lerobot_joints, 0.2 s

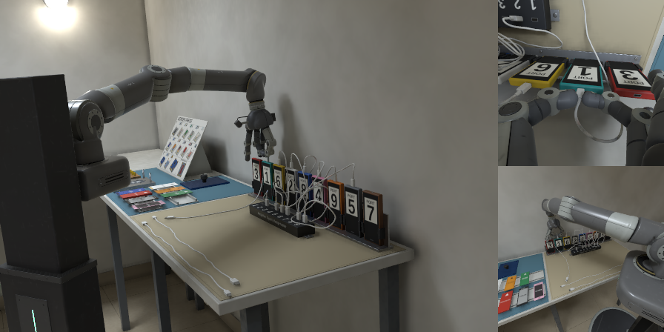R joints -9 76 -65 46 -95 -96 124, 786 -194 177, -2 -13 -99, 59 80 -11, 4, tips 0 -16 159, 30 100 174, 0 11 160, -30 107 171. Torso joints 868. Base. Camera -991 -1082 537, 86 47 -19, 46 -88 -7
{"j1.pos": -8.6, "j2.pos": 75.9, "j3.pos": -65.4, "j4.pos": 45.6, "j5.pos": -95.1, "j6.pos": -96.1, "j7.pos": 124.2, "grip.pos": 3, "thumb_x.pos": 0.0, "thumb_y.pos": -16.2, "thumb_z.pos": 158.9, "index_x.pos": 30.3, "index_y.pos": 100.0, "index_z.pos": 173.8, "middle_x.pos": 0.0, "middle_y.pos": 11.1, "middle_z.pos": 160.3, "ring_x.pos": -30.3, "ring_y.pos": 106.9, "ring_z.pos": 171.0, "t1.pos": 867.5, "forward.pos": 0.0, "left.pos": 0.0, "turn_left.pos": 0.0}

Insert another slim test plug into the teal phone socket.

{"j1.pos": -8.7, "j2.pos": 75.1, "j3.pos": -65.4, "j4.pos": 45.7, "j5.pos": -95.1, "j6.pos": -96.6, "j7.pos": 124.4, "grip.pos": 10, "thumb_x.pos": 0.0, "thumb_y.pos": -21.7, "thumb_z.pos": 158.9, "index_x.pos": 30.3, "index_y.pos": 120.3, "index_z.pos": 160.6, "middle_x.pos": 0.0, "middle_y.pos": 19.6, "middle_z.pos": 160.3, "ring_x.pos": -30.3, "ring_y.pos": 121.7, "ring_z.pos": 159.9, "t1.pos": 867.7, "forward.pos": 0.0, "left.pos": 0.0, "turn_left.pos": 0.0}
